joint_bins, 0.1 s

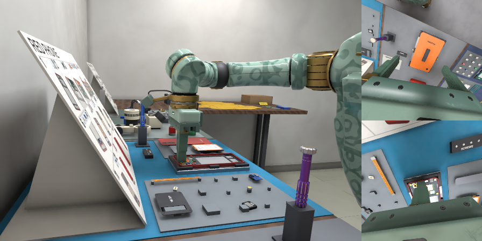R joints 101 52 -82 102 -131 113 21, 559 -270 26, 0 0 -100, -15 -99 0, 0. L joints 138 44 -95 97 159 -128 101, 535 224 234, 0 0 -100, 0 100 0, 110. Torso joints 142. Base. Camera 807 268 221, -40 -90 -18, -91 40 5

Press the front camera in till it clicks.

128 128 128 128 128 128 128 0 128 128 128 128 128 128 128 255 128 128 128 128
